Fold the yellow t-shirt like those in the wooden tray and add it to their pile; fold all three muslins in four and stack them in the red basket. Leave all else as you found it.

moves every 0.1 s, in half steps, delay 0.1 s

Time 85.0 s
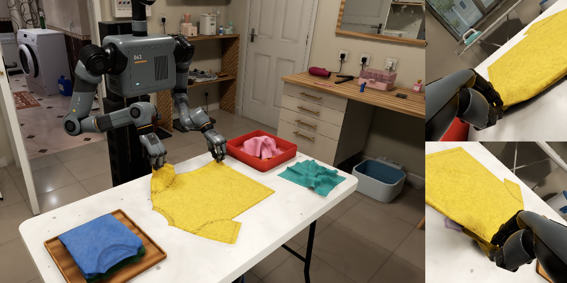C525 R451654526488598513567518428000t517541622i524556624m506553623r486543556e361631568 L514670572517597482433525570000t517458621i524443624m506445623r486457556e461626683

R522480480 L514486486512500512500
R522482478502500502500 L516486486512500510500
R522484476502500502500 L514486484512500510500
R528486472504500504500 L516488482514500512500
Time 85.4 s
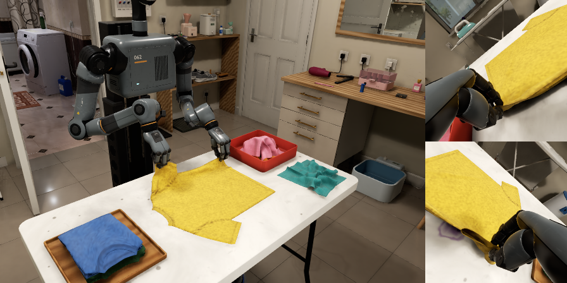C525 R455649521486598514567520428000t517541622i524556624m506553623r486543556e369633563 L516667569509599491432513572000t517458621i524443624m506445623r486457556e468629677

R532488469506500506500 L520490478516500516500
R537490463506500506500 L524492476518500516500
R541492459506500506500 L524492474518500516500
R543492459506500506500e555490451 L524494476518500516500
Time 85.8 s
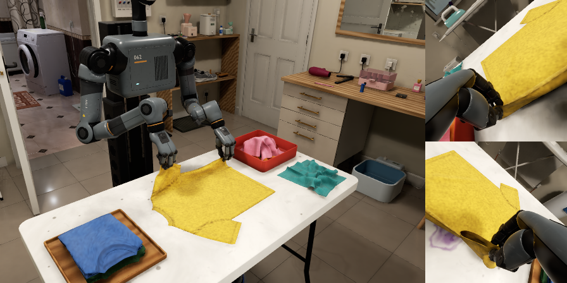C525 R462647515483597518566525429000t517541622i524556624m506553623r486543556e380633555 L520665565499600502431498573000t517458621i524443624m506445623r486457556e477633667

R543496457506500506500 L524496476518500514500
R543504455508500506500 L524498476516500514500
R545512453508500508500 L522502474516500514500
R547522451508500508500 L522506476516500514500
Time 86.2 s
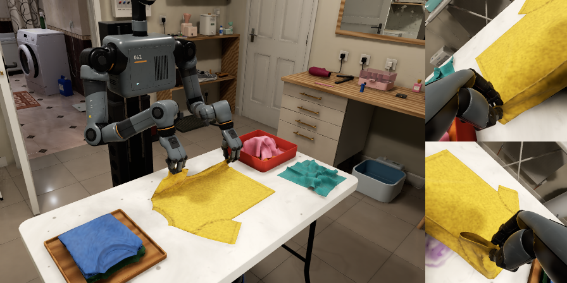C525 R471646506478595524564533431000t517541622i524556624m506553623r486543556e392631545 L525664561487598514432481571000t517458621i524443624m506445623r486457556e485633653

R547530451508500508500 L522508476516500514500
R543534455508500506500 L520510478516500514500
R539536459508500506500 L518510482516500514500
R533534465506500506500 L516510484512500512500
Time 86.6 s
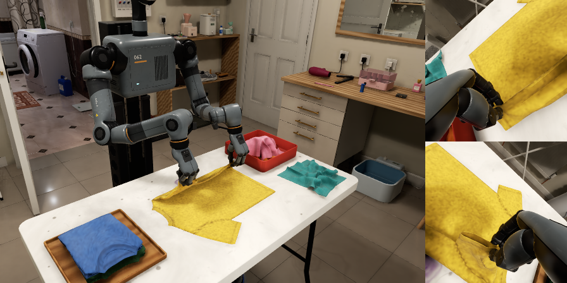C525 R481652496471591530562542434000t517541622i524556624m506553623r486543556e404626537 L529666556476594526436465568000t517458621i524443624m506445623r486457556e492632641

R528534470504500504500 L514510484510500510500
R526534472504500504500 L512510486510500508500
R524534474504500504500 L512510488510500508500
R522536476504500504500e524474476 L512510490508500508500e524486478
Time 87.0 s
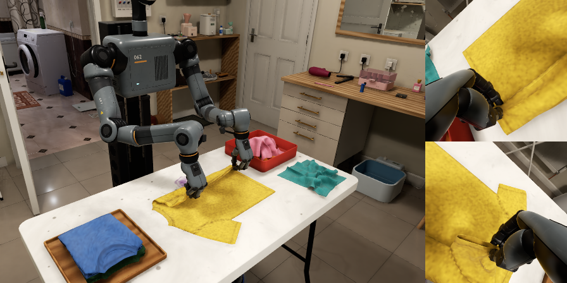C525 R487659489467588535560548436000t517541622i524556624m506553623r486543556e412621532 L532668553468588534439453564000t517458621i524443624m506445623r486457556e496629633

R518538478506500504500e520472470 L510512490508500508500e528484482
R514538482506502506500e522474478 L508512492508500508500e526484482
R512536486504502504500 L506512494508500506500e522486484
R506522492502500502500 L504506496506500504500
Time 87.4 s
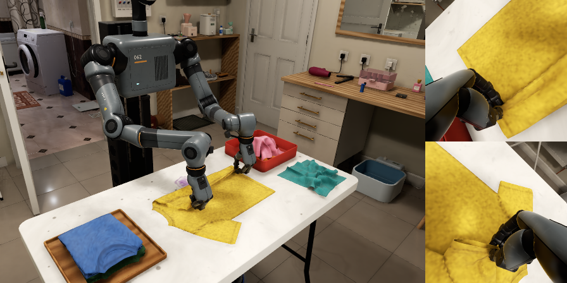C525 R491667484463585539558553438000t517541622i524556624m506553623r486543556e418615527 L534670551463584540443445561000t517458621i524443623m506445623r486457556e502626629

L502502500
hold
hold
hold
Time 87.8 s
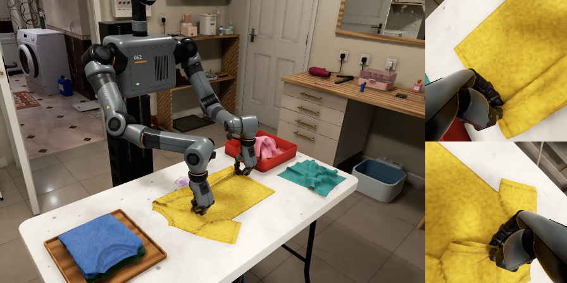C525 R492670483463584540557555439000t517541622i524556624m506553623r486543556e420613527 L534671551461582542444443560000t517458621i524443623m506445623r486457556e503624627

hold
hold
hold
hold
hold
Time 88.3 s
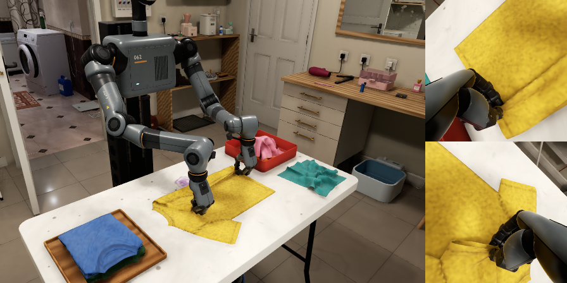C525 R492670483463584540557554439000t517541622i524556624m506553623r486543556e420613527 L534671551461582542444443560000t517458621i524443623m506445623r486457556e503625627

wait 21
R502500498t501509497i499493498r500499501 L500498498
R504498498t501504499i500497499m500500499r500498504 L502498498
R504496498t500496501i500502500m500505501r500498507 L504496496t501496499i500503499m500501499r500501502
R502496496t500493502i500504500m500506502r500500507 Lt500504501i500498500m500497501r500501505
R502496496t500488502i501507500m500510502r500500506 L502496496t500511502i501494501m500492502r500500507
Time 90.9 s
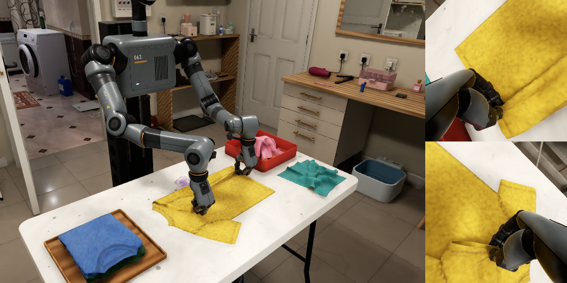C525 R493670483463584540557555439000t517541622i524557624m506555623r487541560e420613527 L535671550461582542444443560000t517458621i524443624m506445623r486458557e504624627

R504496496t500493501i500504500m500504501r500499504 L502496496i500495501m500494502r500500507
R504496496t500493500i501506500m500506500 L504494496t499511502i501493501m500493501r500501505
R504494494t500498500i500502500m500501500 L506494496t499505501i500497500m500497500r500502504
R506492494t500495500i500505500m500505500 L506494494t500506500i500495500m500495500r500501502
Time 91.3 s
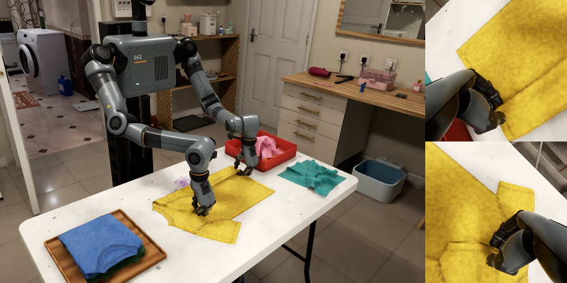C525 R493669482463584540557555439015t517531624i525563624m506562625r487540566e422612526 L535670549461582542444443560015t517468623i525437624m506438625r487459565e504624626

R506492494t500498500i500502500m500502500 L506492494t500502500i500499500m500498500
R506492494t500494500i501505500m500506500 L506490494t500505500i500495500m500495500
R506490494t500496500 L506490492t500504500m500496500
R508488494494500496500 L506488492494500496500
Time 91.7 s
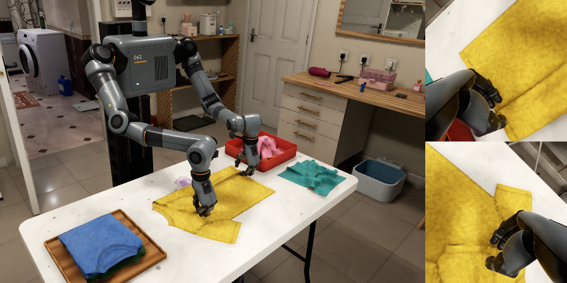C525 R494667481463584540557555439024t517527624i525567624m506567625r487540566e423610525 L537668548461582542444443560024t517473624i525433624m506433625r487460567e505623624

R506486492490500492500 L506484492490500492500
R506482492490500490500 L506480494488498490500
R508478492490500490500 L506478492488500490500
R508476492488500490500 L510476490490500488500
